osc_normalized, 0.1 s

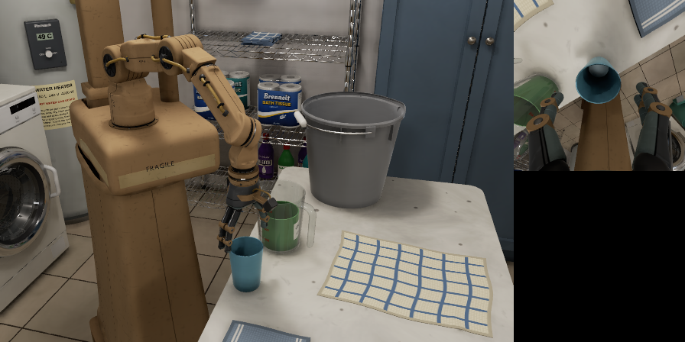R 453 97 133, 0 0 -100, 24 -97 0, 97, tips 0 -56 122, 10 55 125, -10 55 125. Camera 1192 -298 693, -78 45 -44, 50 86 -1

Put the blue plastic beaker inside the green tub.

[0.004, 0.004, -0.040, 0.000, 0.000, 0.000, -0.79, 0.000, -0.037, -0.017, 0.000, 0.024, -0.021, 0.000, 0.032, -0.016]
